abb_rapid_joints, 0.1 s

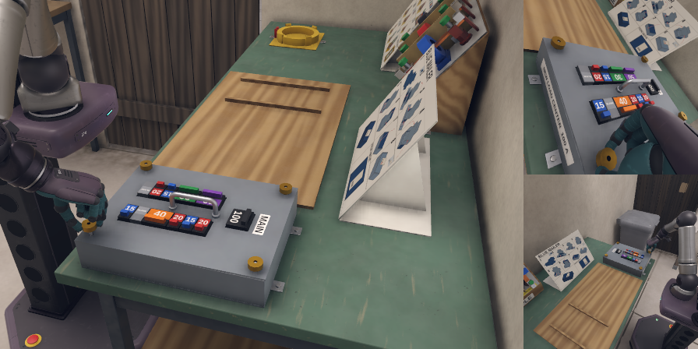R joints 52 36 -14 91 47 73 -127, 365 -345 98, 1 0 -100, 77 64 1, 10, tips 16 30 124, 15 64 125, 6 45 63, -10 43 56, -22 42 51. Torso joints 671. Base. Camera 844 -919 672, -21 80 -56, 96 26 1
MoveAbsJ [52.0,36.1,-14.3,90.8,47.2,72.7,-126.8], vmax, fine, tool0;
g_MoveTo 9.7;
Set_thumb [15.8,29.9,123.8];
Set_index [15.4,64.3,125.1];
Set_middle [6.3,44.8,62.7];
Set_ring [-10.1,43.1,55.7];
Set_little [-22.0,42.0,50.5];
Set_torso [670.8];
Set_base [0.0,0.0,0.0];

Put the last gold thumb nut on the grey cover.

MoveAbsJ [52.1,36.6,-14.1,91.0,47.4,72.1,-127.3], vmax, fine, tool0;
g_MoveTo 0.0;
Set_thumb [16.9,45.3,119.0];
Set_index [17.8,48.8,120.1];
Set_middle [6.2,44.3,63.4];
Set_ring [-10.2,43.3,55.6];
Set_little [-21.6,42.0,50.5];
